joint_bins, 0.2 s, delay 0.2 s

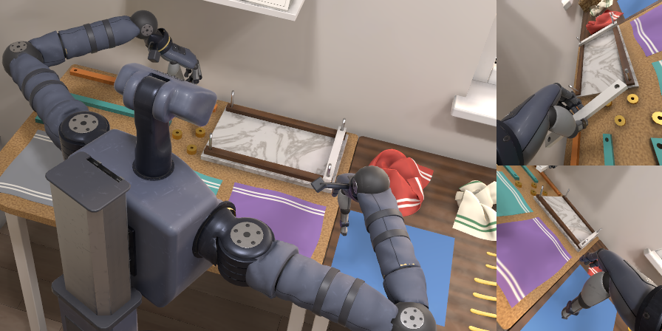R joints 93 83 -80 133 -87 63 -170, 405 -245 932, 0 0 -100, 74 67 0, 96, tips 15 -12 123, 21 106 124, 4 106 125, -13 107 122, -28 104 102. L joints 92 79 -85 106 101 -61 -15, 506 341 910, 0 0 -100, -76 65 0, 16, tips 16 -32 124, 20 -63 125, 4 -62 125, -12 -61 121, -28 -59 110. Torso joints 565. Base. Camera -675 -733 2144, 59 42 -69, 63 -77 8

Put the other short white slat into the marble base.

128 128 128 128 128 128 128 255 128 128 128 128 128 128 128 128 128 128 128 128 128 128 128 130 114 126 119 140 124 105 4 127 128 128 128 128 128 128 128 128 128 127 128 128 128 128 127 128 128 128
